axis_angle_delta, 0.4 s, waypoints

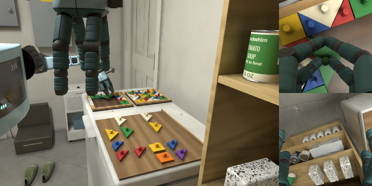R 406 -266 399, 0 0 -100, 0 100 0, 112, tips 19 -66 131, 19 66 131, -19 66 131, -19 -66 131. L 335 649 59, 42 -2 -91, -2 -100 1, 0, tips 19 6 130, 19 -7 130, -19 -12 132, -19 12 132. Base. Camera 474 -575 473, 4 95 -32, 100 -3 2

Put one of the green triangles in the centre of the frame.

right position: 0.0 0.0 0.0; rotation: 0.72 -0.70 -0.04 0.1
left position: 0.1 0.3 -1.5; rotation: 0.63 -0.75 -0.18 0.1; thumb: 0.0 -0.2 -0.1; index: 0.0 0.3 -0.1; middle: 0.0 0.8 -0.3; ring: 0.0 -0.8 -0.3
base: 0.0 0.0 0.0
